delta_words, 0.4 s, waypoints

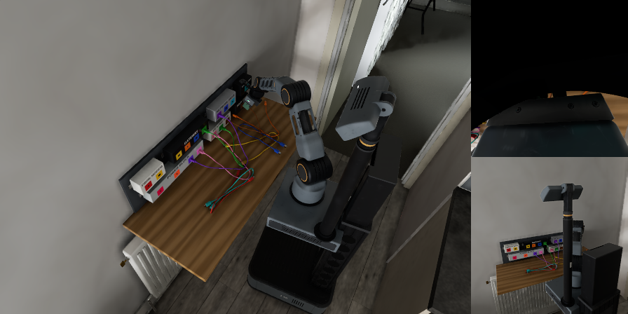R 64 1116 1326, -37 90 22, 53 1 85, 11. Base. Camera 2099, 0 76 65, 100 0 0

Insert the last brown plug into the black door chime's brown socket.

R left 12 away 6 tipaway 1 tipleft 1 close 11 B500500500
